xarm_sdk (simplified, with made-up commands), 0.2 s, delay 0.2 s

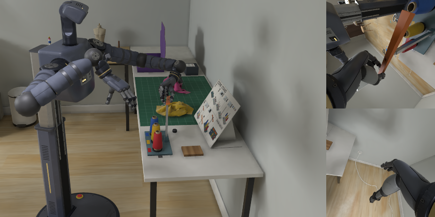R 440 -321 1248, 0 0 -100, 100 0 0, 96, tips 15 -12 123, 21 106 124, 4 106 125, -13 107 122, -28 104 102. L 529 146 1074, 39 -74 -54, 92 28 28, 5, tips 14 -34 123, 15 -64 125, 7 -45 63, -10 -43 56, -22 -42 51. Base. Camera 972 -1667 1903, -23 88 -42, 96 26 2
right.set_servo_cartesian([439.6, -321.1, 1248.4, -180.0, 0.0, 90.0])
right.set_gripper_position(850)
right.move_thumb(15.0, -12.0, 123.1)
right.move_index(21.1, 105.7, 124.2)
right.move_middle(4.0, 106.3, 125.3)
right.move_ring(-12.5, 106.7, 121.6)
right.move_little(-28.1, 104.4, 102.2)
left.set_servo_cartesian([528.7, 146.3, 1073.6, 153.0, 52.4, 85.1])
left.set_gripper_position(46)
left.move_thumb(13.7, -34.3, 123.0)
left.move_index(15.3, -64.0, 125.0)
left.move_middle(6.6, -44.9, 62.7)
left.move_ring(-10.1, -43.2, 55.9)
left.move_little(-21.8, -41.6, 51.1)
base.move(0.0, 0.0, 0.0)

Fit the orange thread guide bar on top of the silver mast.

right.set_servo_cartesian([439.5, -321.0, 1248.4, -180.0, -0.1, 90.0])
left.set_servo_cartesian([528.6, 147.3, 1072.5, 157.1, 52.8, 90.0])
left.set_gripper_position(0)
left.move_thumb(20.5, -70.4, 103.9)
left.move_index(26.0, -15.3, 93.2)
left.move_ring(-10.2, -43.4, 55.7)
left.move_little(-21.1, -40.7, 51.8)
base.move(0.1, 0.0, 0.0)
